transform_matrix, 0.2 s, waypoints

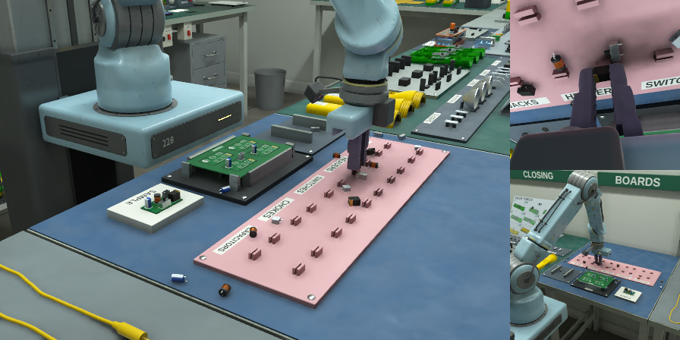R 558 -40 24, 0 0 -100, -1 -100 0, 12. Base. Camera 839 -766 319, -50 78 -38, 84 54 0
matrix: 1.000 -0.012 0.000 0.558 -0.012 -1.000 0.002 -0.040 0.000 -0.002 -1.000 0.024; gripper: 0.012
base: 0.000 0.000 0.000

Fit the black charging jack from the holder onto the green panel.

matrix: 1.000 -0.011 0.000 0.553 -0.011 -1.000 0.001 -0.041 0.000 -0.002 -1.000 0.036; gripper: 0.000
